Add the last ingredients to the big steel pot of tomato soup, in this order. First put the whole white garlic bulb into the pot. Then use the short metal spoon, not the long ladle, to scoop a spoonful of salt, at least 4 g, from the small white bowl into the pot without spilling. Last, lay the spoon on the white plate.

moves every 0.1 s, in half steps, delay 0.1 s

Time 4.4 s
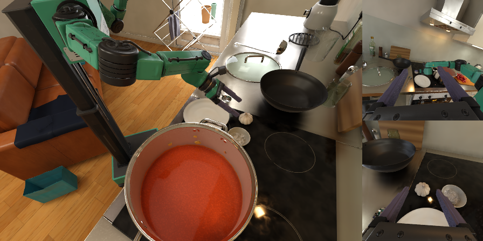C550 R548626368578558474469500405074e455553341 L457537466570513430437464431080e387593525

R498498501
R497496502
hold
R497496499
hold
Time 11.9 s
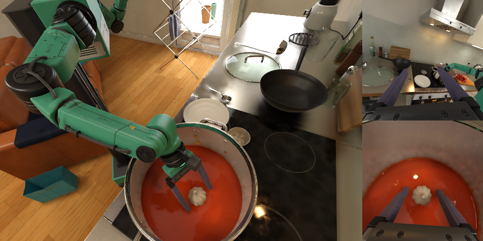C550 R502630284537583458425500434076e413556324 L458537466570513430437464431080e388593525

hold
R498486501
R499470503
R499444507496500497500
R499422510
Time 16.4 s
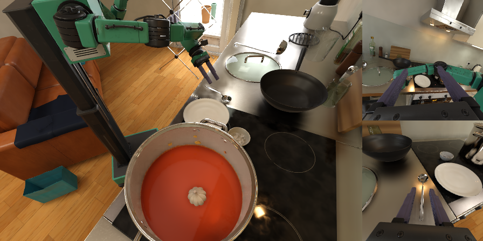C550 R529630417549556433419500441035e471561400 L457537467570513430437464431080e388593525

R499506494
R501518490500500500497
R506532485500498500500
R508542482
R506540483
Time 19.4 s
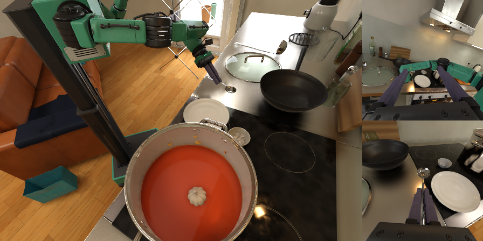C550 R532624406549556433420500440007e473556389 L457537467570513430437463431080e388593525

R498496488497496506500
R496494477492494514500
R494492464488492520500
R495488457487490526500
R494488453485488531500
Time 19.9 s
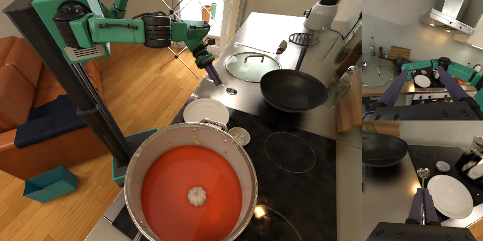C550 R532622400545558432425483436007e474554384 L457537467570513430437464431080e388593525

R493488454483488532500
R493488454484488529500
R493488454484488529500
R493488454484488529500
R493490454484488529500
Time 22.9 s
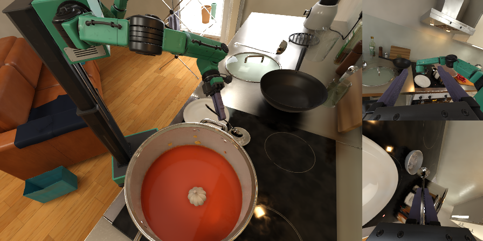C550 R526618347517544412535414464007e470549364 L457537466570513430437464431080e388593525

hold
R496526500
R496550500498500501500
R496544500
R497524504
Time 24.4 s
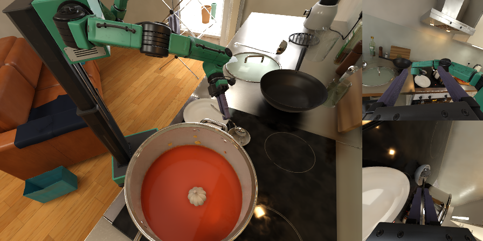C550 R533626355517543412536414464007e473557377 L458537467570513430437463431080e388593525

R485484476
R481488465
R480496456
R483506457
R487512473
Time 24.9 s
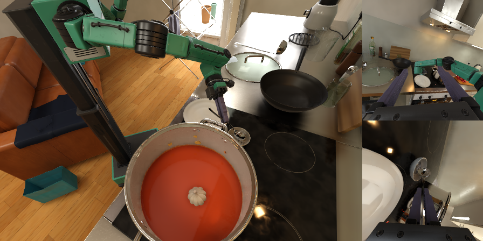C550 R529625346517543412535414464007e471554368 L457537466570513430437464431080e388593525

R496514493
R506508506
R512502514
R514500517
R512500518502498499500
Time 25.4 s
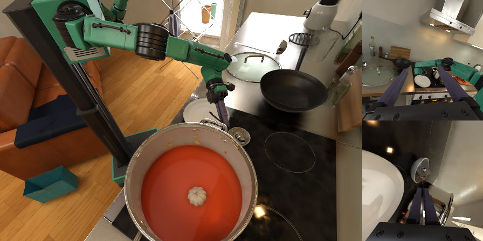C550 R532627347517543411535413465007e472557372 L457537467570513430437464431080e388593525

R511500519508498493500
R508500518512500489500
R503502514515500482500
R498502513518500479500
R493500508521502477500
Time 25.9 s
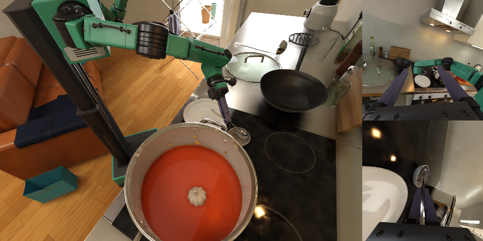C550 R533628352524551418523414453007e471554369 L458537466570513430437464431080e388593525

R492500507525502475500
R490500503525502475500
R491502500522502474500
R492504498522504474500
R493506495523504476500e482490467
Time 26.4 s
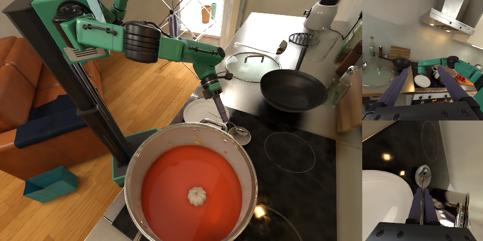C550 R532629352535560428503423437007e466550356 L457537466570513430437464431080e388593525

R493506495523504476500
R491508496523504476500
R493508495523504476500
R494508497523504476500
R494508497524504477500
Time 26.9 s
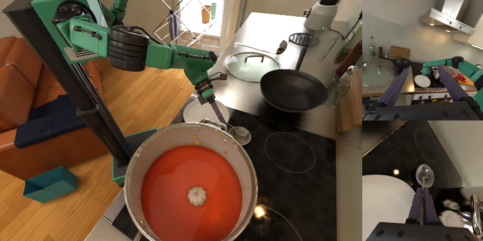C550 R530632351547566441485440421007e460549346 L457537466570513430437464431080e387593525

R495508498524504477500
R495508498523504476500
R496508500523506476500
R496506500526506477500
R495504498528506476500
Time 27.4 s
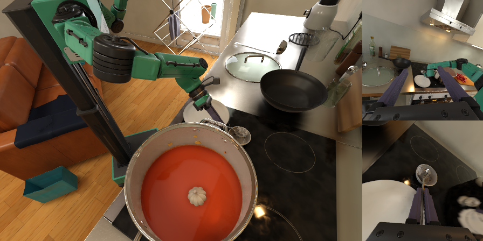C550 R530634351559566454470465411007e452550338 L458537466570513430437464431080e387593525

R495502498528506476500
R496498497528506476500
R497496499528506476500
R496494500527506478500
R497494502519504485500
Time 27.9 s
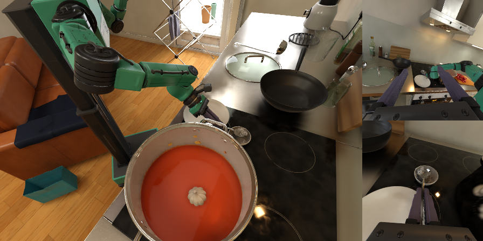C550 R529634350571562467460497408007e443552332 L457537466570513430437464431080e387593525

R498494501512502489500
R498496501509502491500
R497496502508502493500
R497498506510502494500e504490503 Le500502500
R499496503510502494500e516474507 Le500502500
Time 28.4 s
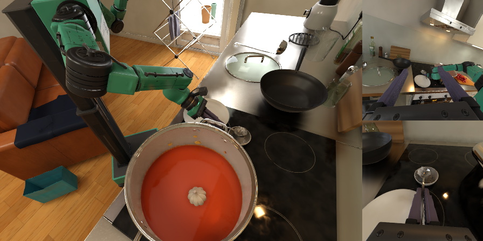C550 R529634351576559473459512410007e441551331 L457537466570513430437464431080e387593525

R500490496504502495500e514478508
Re506490503
hold
hold
hold
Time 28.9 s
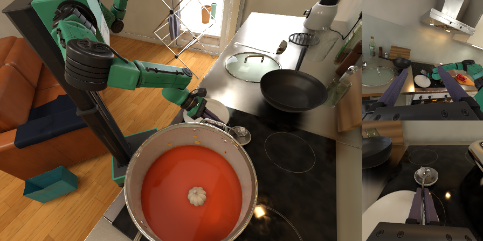C550 R529633350576559473458513410007e443548332 L457537466570513430437464431080e387593525

hold
hold
hold
R497500499
hold
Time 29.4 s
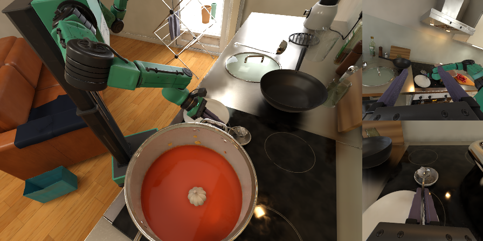C550 R529633350576559473458513410007e443548332 L457537466570513430437464431080e387593525

hold
R496488500
R493476499499502498500
R493456495499504498500
R491436491497504499500
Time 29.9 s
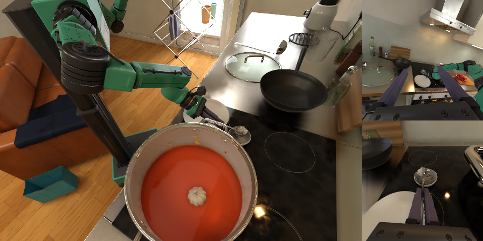C550 R528629350576558471457512411007e438550329 L458537466570513430437464431080e387593525

R489418488497506499500e441524476
R487406484496508500500e452512483
R483402477496508500500e454504487
R480404472496508500500e454512491
R473410460494510501500
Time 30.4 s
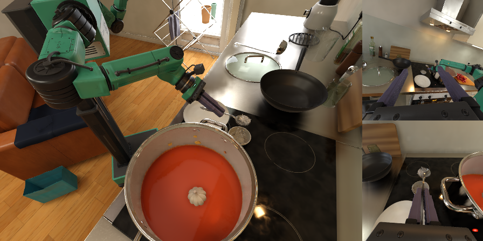C550 R524602344573558464450509414007e422555325 L458537466570513430437464431080e388593525

R462420448493510499500
R452438435493510499500
R447456424494510501500
R442476420496510500500
R441488418496508500500e421522514
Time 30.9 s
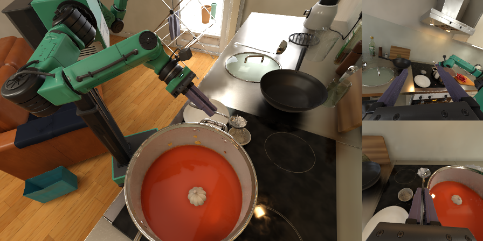C550 R512590326569557456444504418007e404560325 L457537466570513430437464431080e388593525

R440496417496508500500e422522520
R441502418496508500500e430514523
R443512422497506502500e437506523
R446520427497506502500e443490520
R455530440e455468514
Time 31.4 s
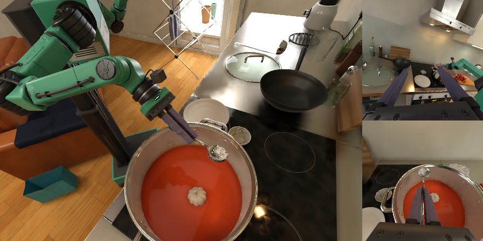C550 R497592305566556450439501421007e385562331 L457537466570513430437464431080e388593525

R465534453e470458508
R476528470e481466503
R487518484e496478500
R493508495
hold
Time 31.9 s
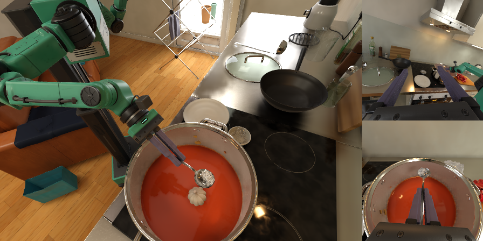C550 R491599297565556449438501421007e380555332 L457537466570513430437464431080e388593525

hold
hold
hold
hold
R501498502
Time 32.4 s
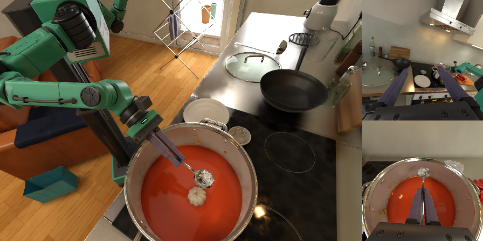C550 R491599297565556449438501421007e380555332 L457537466570513430437464431080e388593525

hold
R501496502
hold
R498498501
hold
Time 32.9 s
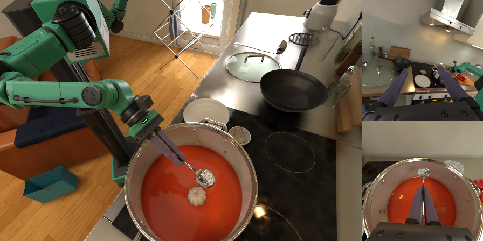C550 R491599297565556449438501421007e381555331 L457537466570513430437464431080e388593525

R498498501483488511500
R498498501455462534500
R498498501434444550500
R498498501428440556500
R499496503428440556500
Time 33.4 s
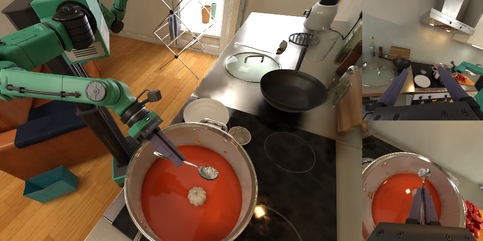C550 R491599297565556449485443419007e384542330 L457537466570513430437464431080e388593525

R498496501428440556500
R497498502428440556500
R497498502430440555500
R498498501430440555500
R498498501428440556500
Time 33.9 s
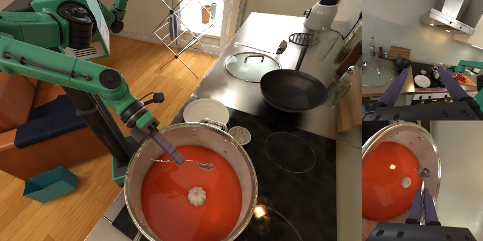C550 R491599297565556449550417474007e393524331 L457537466570513430437464431080e388593525

R498498501444454543500
R498498501475478521500
R498496501494494506500
R497496499
hold
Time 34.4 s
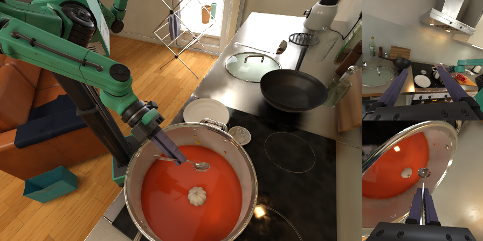C550 R492599297565556449568427508007e397518333 L457537466570513430437464431080e388593525

hold
hold
hold
hold
hold
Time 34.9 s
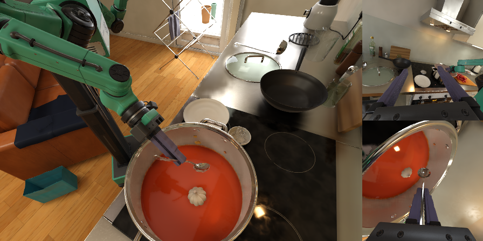C550 R492599297565556449568427508007e397518333 L457537466570513430437464431080e388593525

hold
hold
hold
hold
hold
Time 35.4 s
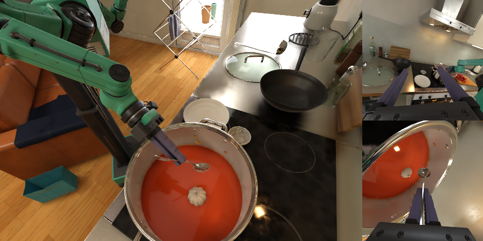C550 R492599297565556449568427507007e397518333 L457537466570513430437464431080e388593525

hold
hold
hold
hold
hold
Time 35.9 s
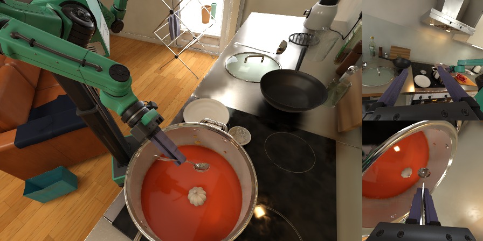C550 R492599297565556449568427507007e397518333 L457537466570513430437464431080e388593525

hold
hold
hold
hold
hold
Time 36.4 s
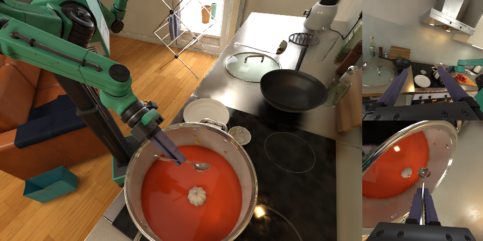C550 R492599297565556449568427507007e397518333 L457537466570513430437464431080e388593525

hold
hold
hold
hold
hold
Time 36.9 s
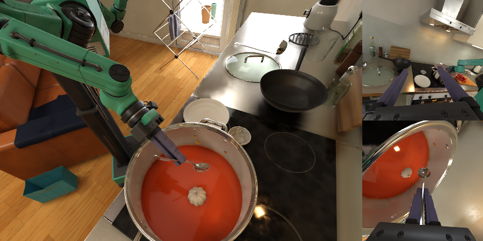C550 R492599297565556449568427507007e397518333 L457537466570513430437464431080e388593525

hold
hold
hold
hold
hold
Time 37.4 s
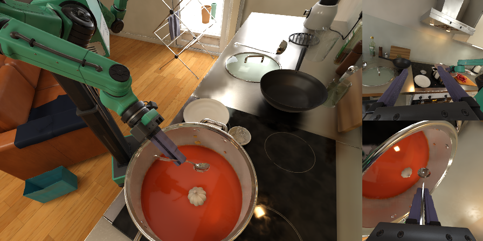C550 R492599297565556449568427507007e397518333 L457537466570513430437464431080e388593525

hold
hold
hold
hold
hold
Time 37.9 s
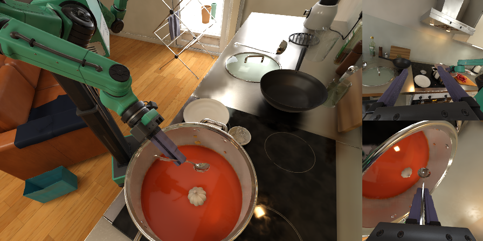C550 R492599297565556449568427507007e397518333 L457537466570513430437464431080e388593525

hold
hold
hold
hold
hold
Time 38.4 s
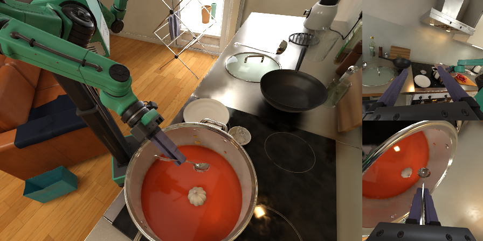C550 R492599297565556449568427507007e397518333 L457537466570513430437464431080e388593525

hold
hold
hold
hold
hold
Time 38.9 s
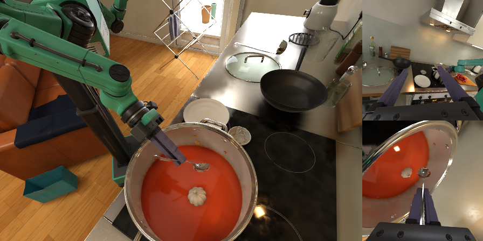C550 R492599297565556449568427507007e397518333 L457537466570513430437464431080e388593525

hold
hold
hold
hold
hold
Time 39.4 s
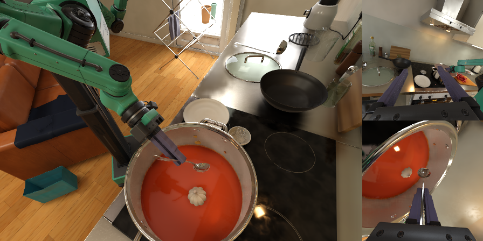C550 R492599297565556449568427507007e397518333 L457537466570513430437464431080e388593525

hold
hold
hold
hold
hold
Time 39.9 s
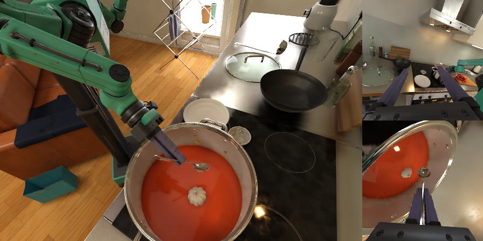C550 R492599297565556449568427507007e397518333 L457537466570513430437464431080e388593525

hold
hold
hold
hold
hold
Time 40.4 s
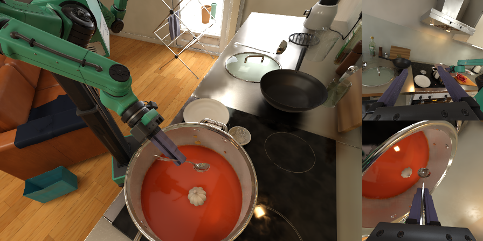C550 R492599297565556449568427507007e397518333 L457537466570513430437464431080e388593525

hold
hold
hold
hold
hold
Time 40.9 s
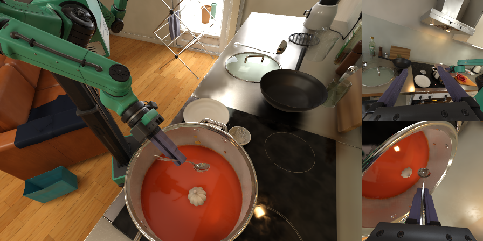C550 R492599297565556449568427507007e397518333 L457537466570513430437464431080e388593525

hold
hold
hold
hold
hold
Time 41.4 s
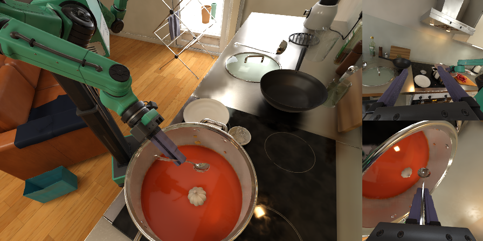C550 R492599297565556449568427507007e397518333 L457537466570513430437464431080e388593525

hold
hold
hold
hold
hold
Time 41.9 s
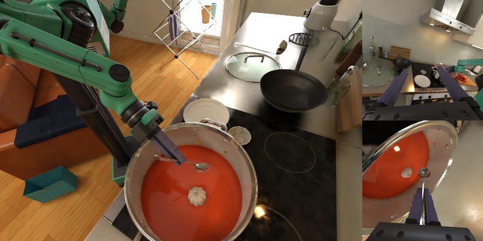C550 R492599297565556449568427507007e397518333 L457537466570513430437464431080e388593525

hold
hold
hold
hold
hold
